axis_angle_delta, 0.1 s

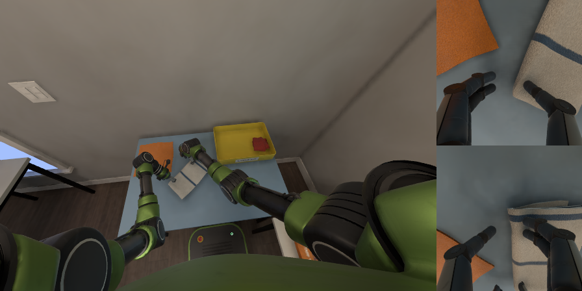R 603 123 819, 0 0 -100, -67 -74 0, 44, tips 0 -31 146, 12 31 147, -12 30 147. L 480 255 818, 8 -1 -100, -50 -86 -4, 46, tips 0 33 145, 12 -31 147, -12 -30 147. Base. Head -8 56. Camera 105 -8 1698, 55 -8 -83, -14 -99 0

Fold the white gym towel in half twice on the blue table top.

right position: 0.1 0.2 0.0; rotation: 0.69 -0.71 0.18 0.1; gripper: 4.4; thumb: 0.0 0.0 0.0; index: 0.0 -0.1 0.0; middle: 0.0 -0.1 0.0
left position: 0.1 0.1 0.0; rotation: 0.99 0.12 -0.03 0.1; gripper: 4.5; thumb: 0.0 -0.1 0.0; index: 0.0 0.0 -0.1; middle: 0.0 0.0 0.0
base: 0.0 0.0 0.0
